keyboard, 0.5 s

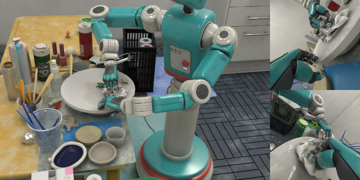R -39 703 992, 26 95 -18, -14 -14 -98, 0, tips 12 27 81, 11 36 81, 4 30 42, -7 28 37, -14 27 33. L -67 717 889, -46 86 21, 70 49 -52, 30, tips 10 -11 82, 13 -50 83, 3 -51 83, -8 -52 80, -19 -52 72. Camera 793, 2 58 82, 100 -4 0

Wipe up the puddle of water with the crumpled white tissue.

R> d29 w12 q3 L> x2
